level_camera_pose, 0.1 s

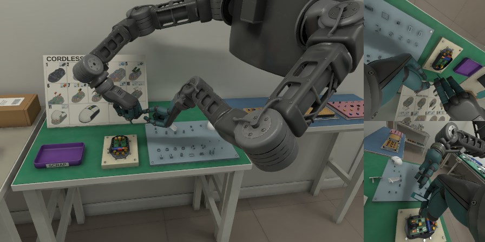R -161 468 810, 8 98 18, 96 -2 -29, 3, tips 17 33 107, 18 58 108, 6 43 70, -10 41 63. L -104 456 819, -94 12 33, -14 -99 -6, 3, tips 15 -34 125, 16 -60 125, 6 -44 74, -10 -41 66. Base. Camera 587, 2 50 87, 100 -5 0
R460617453508598518596498471003t500500500i500500500m500500500r500500500 L474614455406512533486401494003t500500500i500500500m500500500r500500500 B500500500

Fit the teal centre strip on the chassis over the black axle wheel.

R455620451504599511600497492001t500501499i500499499r500499501 L471615458406523527470408474003i500499501
